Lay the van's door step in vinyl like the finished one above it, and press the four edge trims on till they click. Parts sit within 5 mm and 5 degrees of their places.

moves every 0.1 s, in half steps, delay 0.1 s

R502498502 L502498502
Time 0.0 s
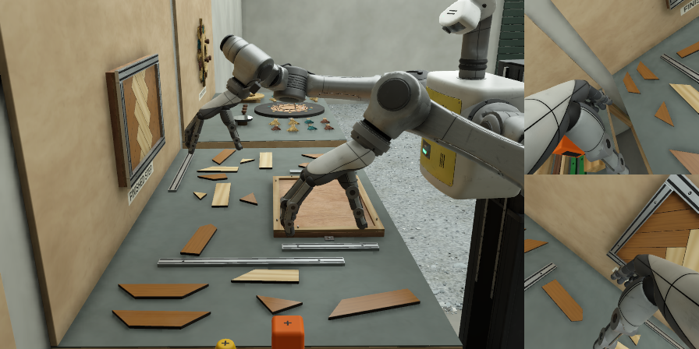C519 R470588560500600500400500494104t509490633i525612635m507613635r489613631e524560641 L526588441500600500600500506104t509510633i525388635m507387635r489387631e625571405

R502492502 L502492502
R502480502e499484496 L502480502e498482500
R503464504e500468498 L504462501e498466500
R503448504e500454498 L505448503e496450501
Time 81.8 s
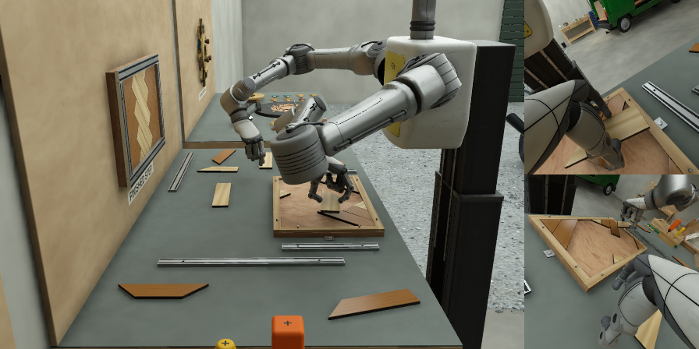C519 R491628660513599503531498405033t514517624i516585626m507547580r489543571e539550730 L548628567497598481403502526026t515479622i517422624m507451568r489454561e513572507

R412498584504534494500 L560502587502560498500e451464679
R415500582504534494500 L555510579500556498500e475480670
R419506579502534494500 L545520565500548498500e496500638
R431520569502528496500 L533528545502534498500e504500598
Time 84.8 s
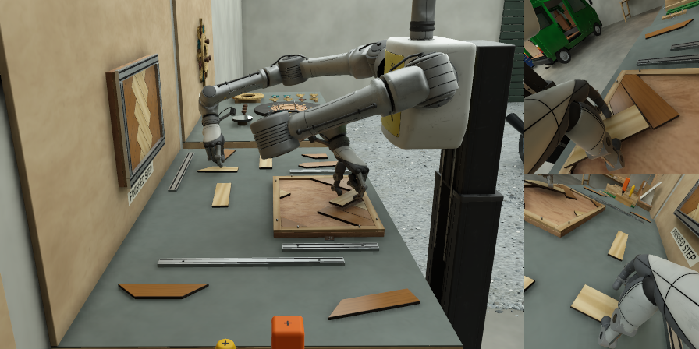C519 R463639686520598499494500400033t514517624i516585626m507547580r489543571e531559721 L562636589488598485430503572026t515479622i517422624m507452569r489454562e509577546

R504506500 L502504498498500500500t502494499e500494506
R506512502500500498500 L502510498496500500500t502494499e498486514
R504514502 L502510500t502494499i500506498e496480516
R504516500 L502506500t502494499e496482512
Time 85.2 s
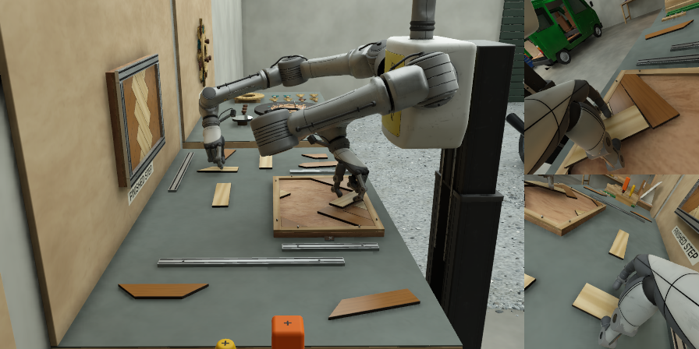C519 R463641686521598498494500400033t514517624i516585626m507547580r489543571e531560720 L562637589488598483430504571026t515479622i517422624m507452569r489454562e508574548

R502514498 L502502496t503493499i501507498e496486502
R502510498 Lt503493499r500500499e498494498
L502500496500500502500t503493499m500499499
L502500498500500504500t503493499
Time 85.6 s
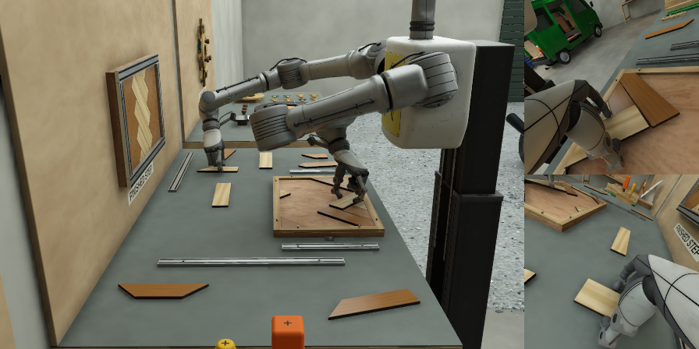C519 R463644686521598498494500400033t514517624i516585626m507547580r489543571e531562720 L562638589488598483430504571026t515479622i517422624m507452568r489454561e508573548

L504502498500500504500t503493499
R504498498 L504502498500500504500t503493499
L504502498t503493499
Lt503492498i501509497
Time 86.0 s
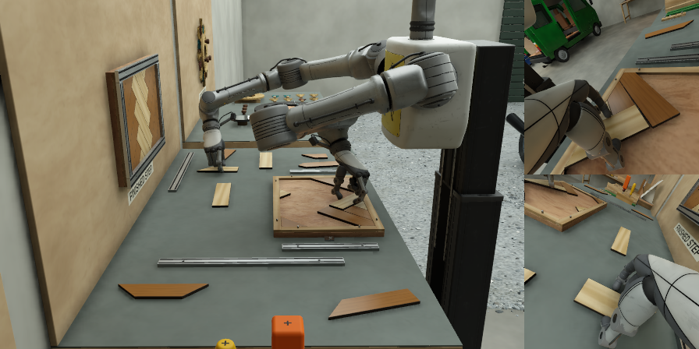C519 R464644687521598499494500400033t514517624i516585626m507547580r489543571e531562720 L562639589485597482430502571026t515479622i517422624m507451568r489454561e508573549

Lt503490498i501510497
Lt503489498i501511497
Lt503488498i502512496
Lt503488498i502513496
Lt502491498i501509497
Lt500498499i500503499
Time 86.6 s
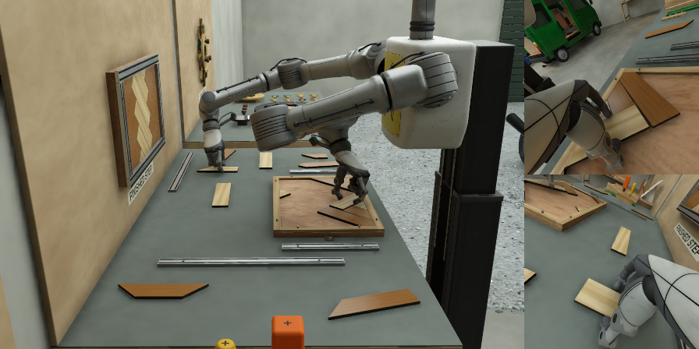C519 R464644687521598499494500400033t514517624i516585626m507547580r489543571e531562720 L562639589485597482430502571026t515479623i517422624m507451568r489454561e508573549

Lt500501500i500499500
hold
Lt500501500i500498500
Lt499504502i499495500m500501505r500501504
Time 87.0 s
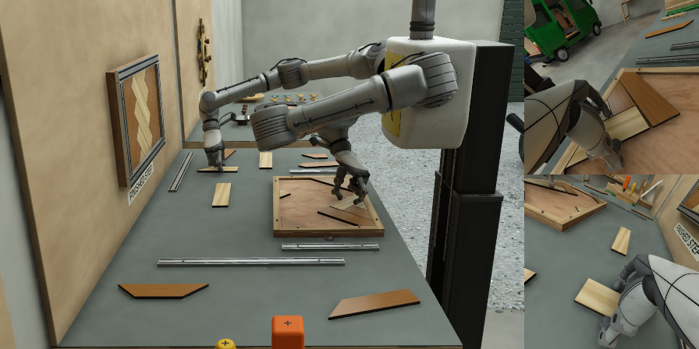C519 R464644687521598499494500400033t514517624i516585626m507547580r489543571e531562720 L562639589486597482430502571028t515480622i517421624m507451568r489454561e508573549

Lt499505503i499494501m500502508r500502507
Lt499503501m500502508r500503507
L502498498i500498501m500500506r500501506
L502492498t500499499m500500505
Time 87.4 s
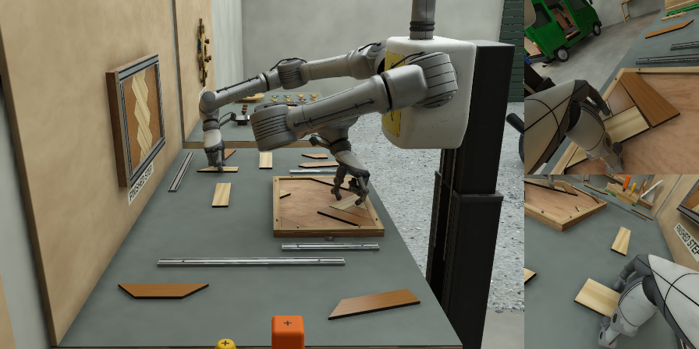C519 R464644687521598499494500400033t514517624i516585626m507547580r489543571e531562720 L562639589486597482430502571033t514484624i516415625m507453577r489457568e508573549

L502486498r500500503
L502476498
L502468498
L502458498e490454510
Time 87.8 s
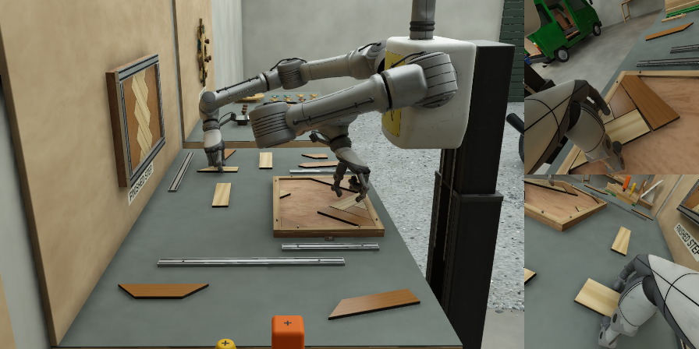C519 R464644687521598499494500400033t514517624i516585626m507547580r489543571e531562720 L562634589485597483430502571032t514483624i516415625m507453580r489457571e507570550

L504456498e486436514
R502496498 L502464498e490446512
L502476498500500500500
L502486498
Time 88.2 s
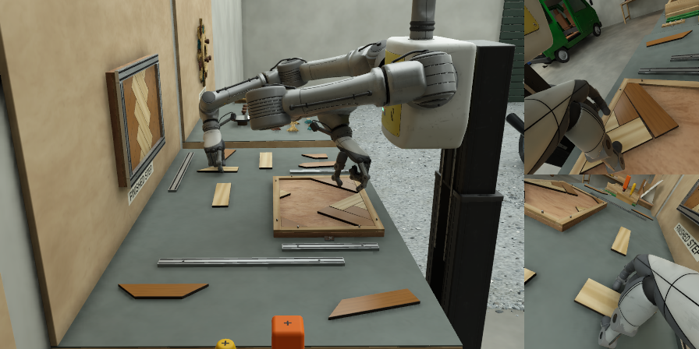C519 R463644687521598498494500400033t514517624i516585626m507547580r489543571e531562720 L562627589485597483430502572032t514483624i516415625m507453580r489457571e505560552

hold
hold
hold
Le502520490
Le508550480
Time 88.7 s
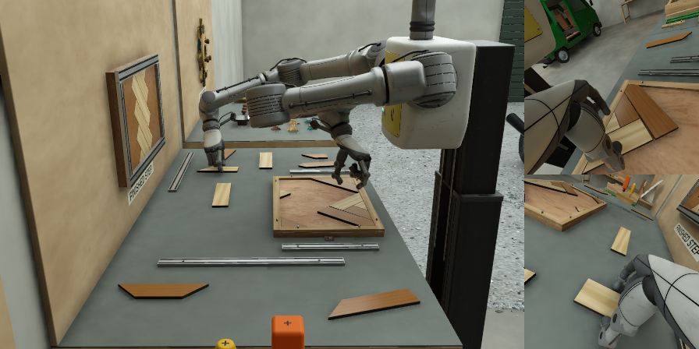C519 R463644686521598499494500400033t514517624i516585626m507547580r489543571e531562720 L562626589485597483430502572032t514483624i516415625m507453580r489457571e505561552

Le516576474
Le520584472
Le522576480
hold
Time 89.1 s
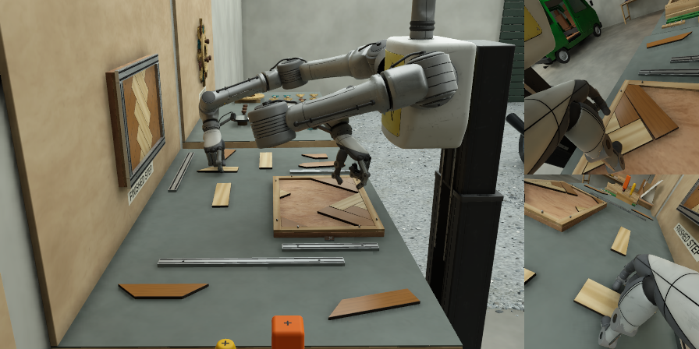C519 R463644686521598499494500400033t514517624i516585626m507547580r489543571e531562720 L562626589486597483430503571032t514483624i516415625m507453580r489457571e509577547

hold
hold
Le508518494
Le516542488
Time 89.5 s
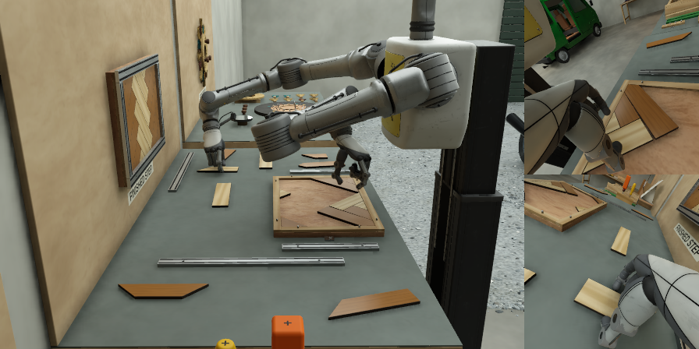C519 R463644687521598498494500400033t514517624i516585626m507547580r489543571e531562720 L562626589485597483430502572032t514483624i516415625m507453580r489457571e510579546

Le522552488
Le516538492
hold
hold
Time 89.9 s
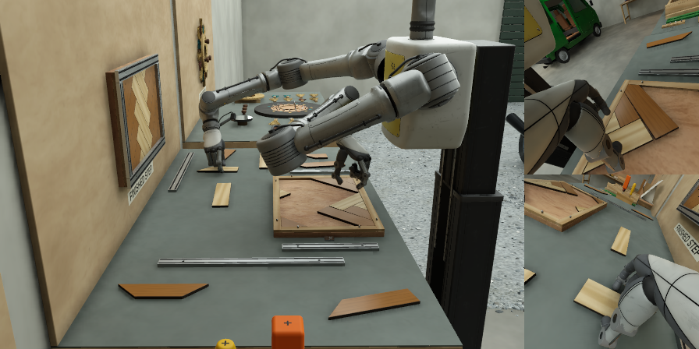C519 R463644686521598499494500400033t514517624i516585626m507547580r489543571e531562720 L562626589486597483430502571032t514483624i516415625m507453580r489457571e513587545

hold
L502492498e494486500
L502484498e486468504
L500472498e478446510
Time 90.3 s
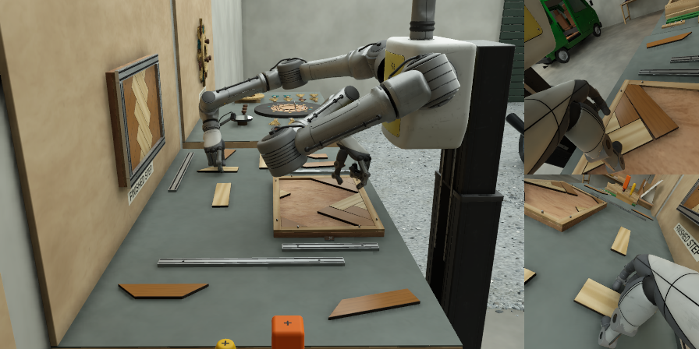C519 R463644686521598498494500400033t514517624i516585626m507547580r489543571e531562720 L562625589485597483430502572032t514483624i516415625m507453580r489457571e512584546

L502466498e474434512
L502464498e478438510
L502472498500500500500e484450508
L502484496
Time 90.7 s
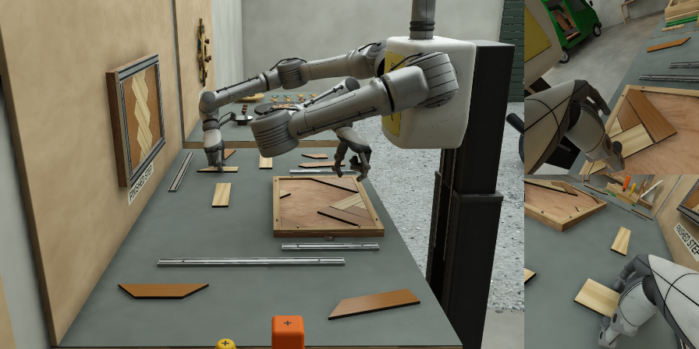C519 R463644687521598498494500400033t514517624i516585626m507547580r489543571e531562720 L562619589485597483430502572032t514483624i516415625m507453580r489457571e507572548

hold
L502498498
hold
hold
hold
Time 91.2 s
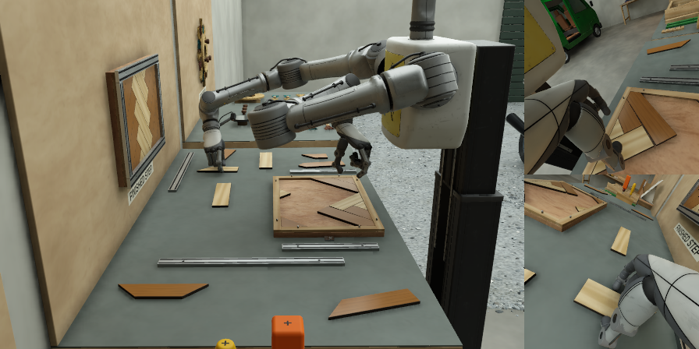C519 R463644687521598499494500400033t514517624i516585626m507547580r489543571e531562720 L562618589485597483430502572032t514483624i516415625m507453580r489457571e507571548

hold
L498500500500494504500
L490500506502486508500e500502490
L478502512502474514500e500506482
L468502515502462520500e500508476
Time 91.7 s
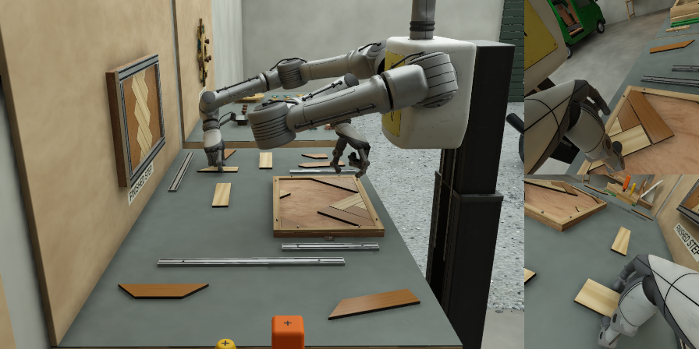C519 R463644687521598498494500400033t514517624i516585626m507547580r489543571e531562720 L559618591482597481424498564032t514483624i516415625m507453580r489457571e507571547

L458504517502452526500e501508470
L448504521501440532500e503512468
L436504521501428536500e503514460
L426504517499418540500e503514454
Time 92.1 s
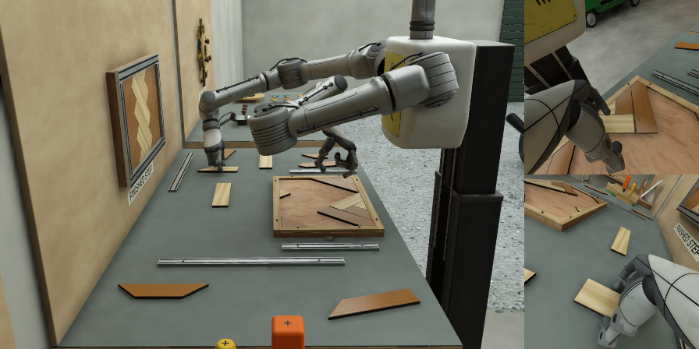C519 R463644686521598499494500400033t514517624i516585626m507547580r489543571e531562720 L548619594472591471406480528032t514483624i516415625m507453580r489457571e508573540

L414504510497408542500e505514448
L404506504497396542500e509518444
L396506496495386542500e511518440
L388506484493378542500e513518438
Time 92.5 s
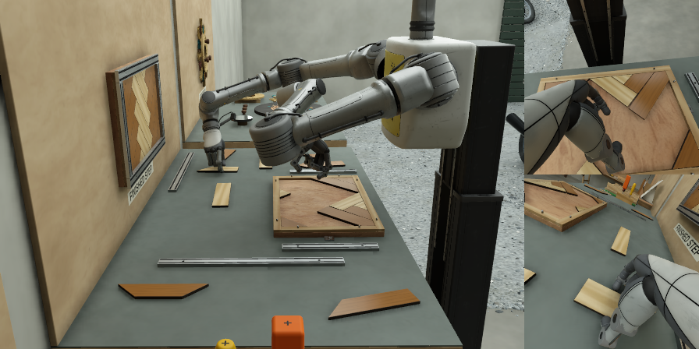C519 R463644687521598499494500400033t514517624i516585626m507547580r489543571e531562720 L528620595477581447420453462032t514483624i516415625m507453580r489457571e509577529

L382508472491372542500e515516436
L375510460491366542500e519518434
L369512446489362542500e521518434
L367512430489360540500e523516434
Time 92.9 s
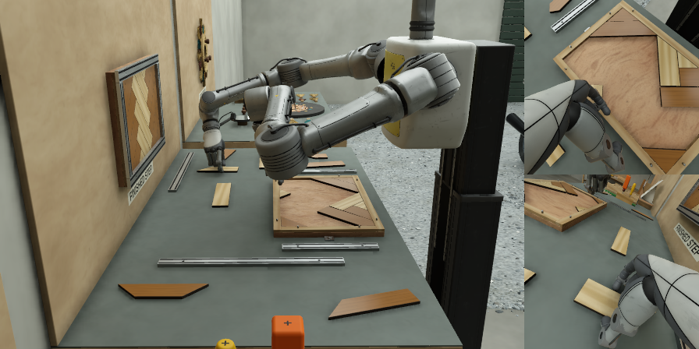C519 R463644687521598499494500400033t514517624i516585626m507547580r489543571e531562720 L504622586515575435496435424032t514483624i516415625m507453580r489457571e513580516

L366512412491356540500e527514432
L366512396493356542500e529512433
L370512378493360542500e531510435
L376508364491364542500
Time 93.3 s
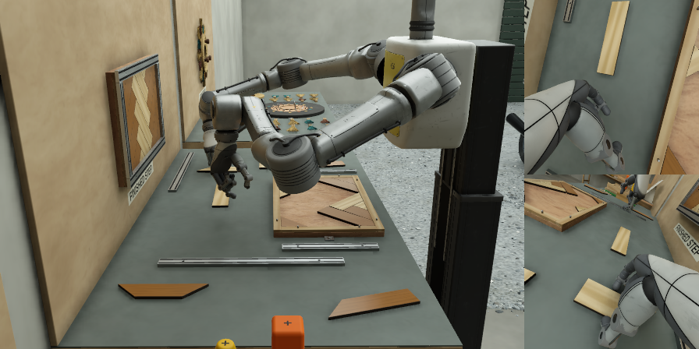C519 R463644686521598499494500400033t514517624i516585626m507547580r489543571e531562720 L478625567549580465575441469032t514483624i516415625m507453580r489457571e519583502

L385504350491368544500
L395500338493374544500
L409494330493382546500
L425490329491390546500e531500453
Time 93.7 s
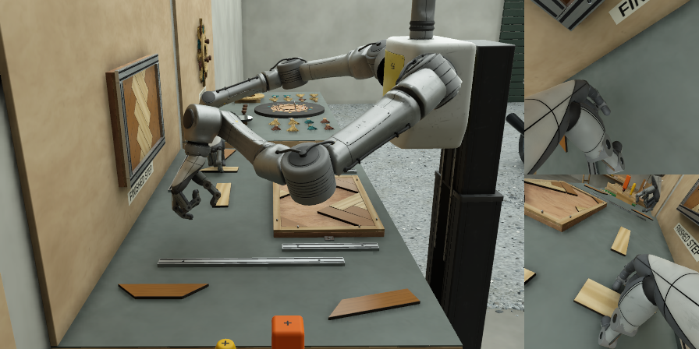C519 R463644686521598499494500400033t514517624i516585626m507547580r489543571e531562720 L456625536537593503580466548032t514483624i516415625m507453580r489457571e527584490

L443486333489400544500e527496456
L457480341489410542500e525496462
L471478351489422540500e523498468
L480476370489434536500e520498474
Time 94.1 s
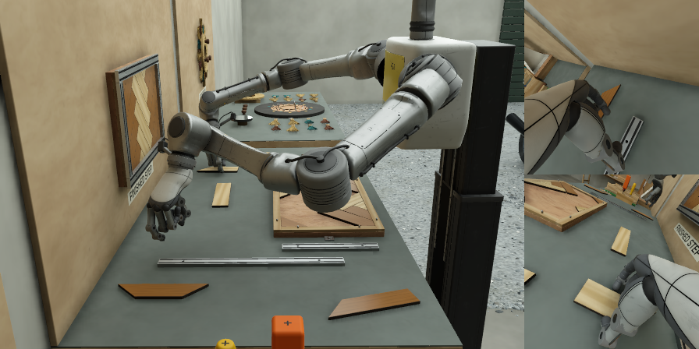C519 R463644686521598499494500400033t514517624i516585626m507547580r489543571e531562720 L445622504504599511540488591032t514483624i516415625m507453580r489457571e533583481

L488478386489444532500e516498480
L494480408492454526500e512498486
L499484430494466520500e508498490
L503488454496478514500
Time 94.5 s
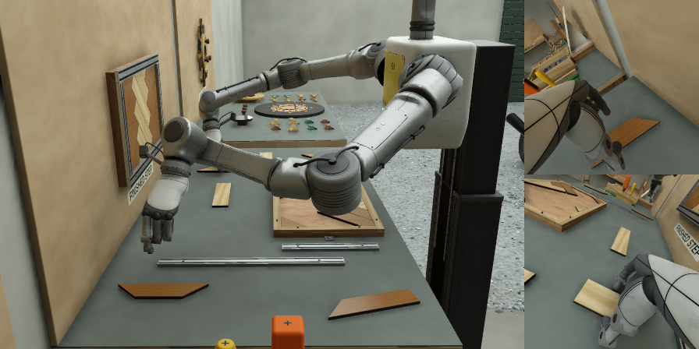C519 R463644686521598499494500400033t514517624i516585626m507547580r489543571e531562720 L442618483483598503508498600032t514483624i516415625m507453580r489457571e537583477

L502492476496488508500
L502496492
hold
hold
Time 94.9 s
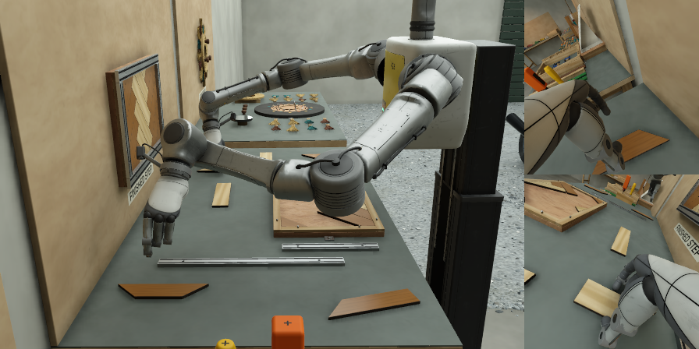C519 R463644686521598499494500400033t514517624i516585626m507547580r489543571e531562720 L442618480479598501503500600032t514483624i516415625m507453580r489457571e537583477

hold
hold
L502496502
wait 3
Rt501502498i500497498 L504498500
Rt501504498i500495498
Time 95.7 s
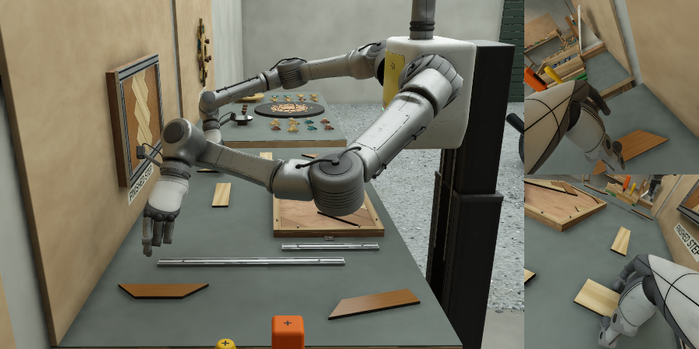C519 R463644686521598499494500400033t514517624i516585625m507547580r489543571e531562720 L442618480479598501503500600032t514483624i516415625m507453580r489457571e537583477

Rt501504498
Ri500496499 L502498500
Ri501495500
Rt500502500
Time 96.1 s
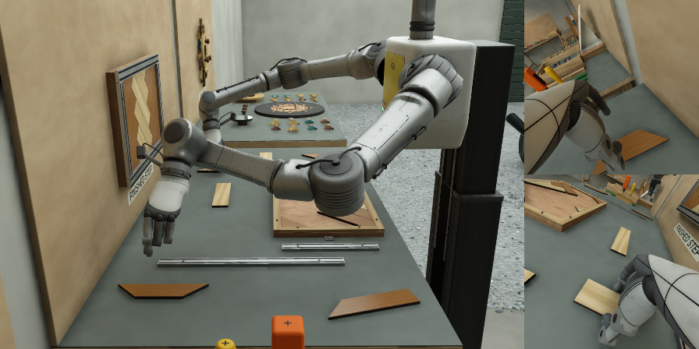C519 R463644686521598499494500400026t515521622i517579623m507547580r489543571e531562720 L443618480479598501503500600032t514483624i516415625m507453580r489457571e537583477

Rt500499500i500499500
Rt500504500i500496499m500500498r500500498
Rm500500497r500500497 L502500500
R502496500t501506499i501495499m500500496r500500497 L502506500
R502492500t501507498i501494498m500500497r500500497 L502516500
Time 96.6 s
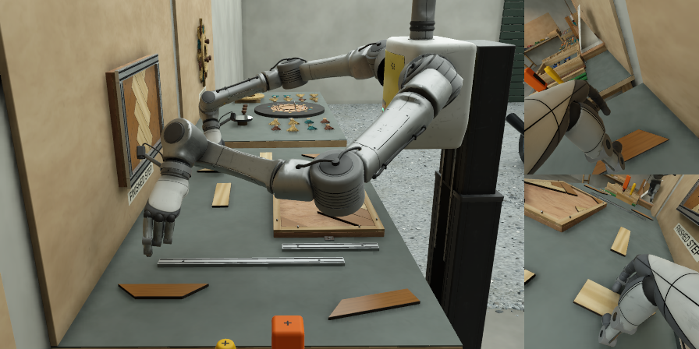C519 R463643686521598499494500400026t515520623i517578624m507547578r489543569e531562720 L442618480479598501503500600032t514483624i516415625m507453580r489457571e537583477

R502484500t501508498i501493498m500500497r500500497 L504528500
R504472498i501492498m500500497r500500497 L504538502
R504458498t501509498i501491497m500500497r500501497 L504550502
R508448494500498500500t501510498i502490497m500500497 L504556500
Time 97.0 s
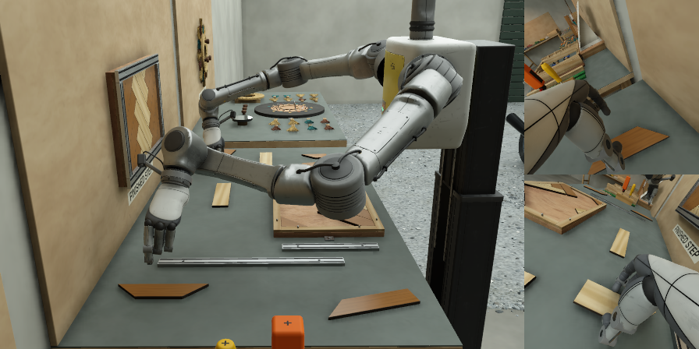C519 R463640686521598499494500400026t515521622i517578624m507547574r489544566e532559722 L442625481479598501503500600032t514483624i516415625m507453580r489457571e538587478

R516444480500494500500t501511498i502489496m500500497r500501498 L502558498
R533450459500488500500e508468512 L502552500e502516512
R551464435500482500500t501512498i501487496m500501498r500501498e510474512 L502540500
R566480415498476500500e504486506 L504524500
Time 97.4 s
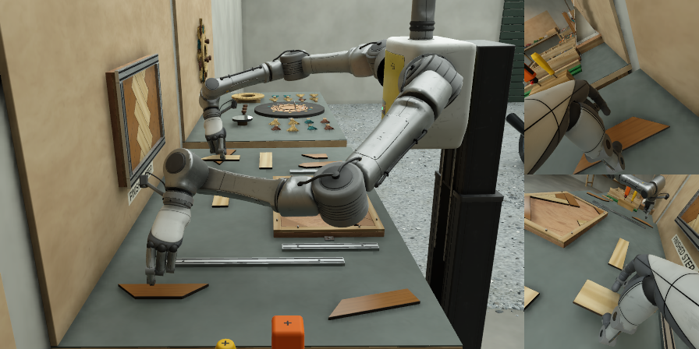C519 R468630681521598500500500400026t515521622i518578624m507547570r489545563e535552726 L442636481480598501503500600032t514483624i516415625m507453580r489457571e539590480

R574492401498472500500t501513497m500501498r500501498e496496498 L504510500
R576496397498470498500e492502492
R578498395498470498500e486504486
R578498395498470498500e476504478
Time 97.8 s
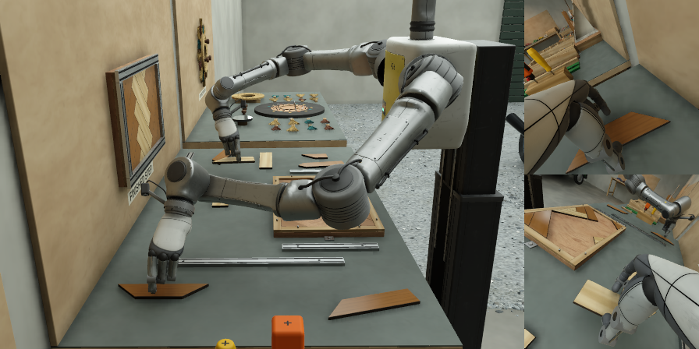C519 R483628661521598504520500402026t515520622i517577624m507549568r489546561e534551725 L443639480479598501503500600032t514483624i516415625m507453580r489457571e540591480

R580500395498472498500
R580498393500472498500
R578498395498470500500
R578498395498470500500e457512447
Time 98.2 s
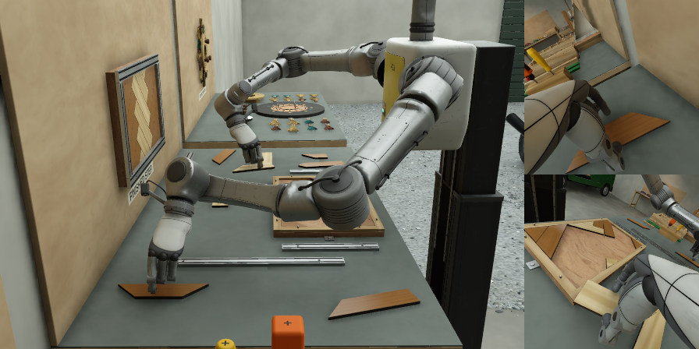C519 R499628640520598509539500408026t515520622i517577624m507549568r489546561e529553719 L443639480479598501503500600032t514483624i516415625m507453580r489457571e540592480

R578498397498470498500e455514441
R578500397498472498500e453518433
R576506401498472500500e453524425
R570508411498474500500e457522425
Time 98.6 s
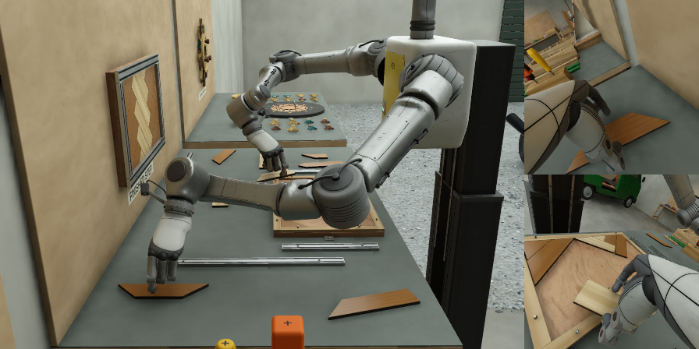C519 R515629619518598512558499418026t515520622i517577624m507549568r489546561e520555706 L443639480479598501503500600032t514483624i516415625m507453580r489457571e540591480

R557518429500480500500
R539528451500486500500
R520530476
R508526496
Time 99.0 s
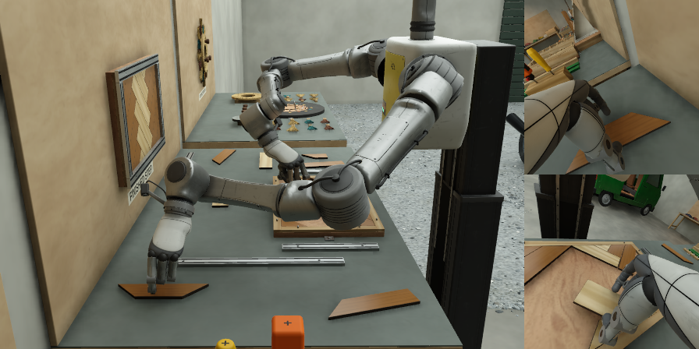C519 R525633605516597515569500427026t515520622i517577624m507549568r489546561e515560695 L443639480479598501503500600032t514483624i516415625m507453580r489457571e540591480

R502514504
hold
hold
hold
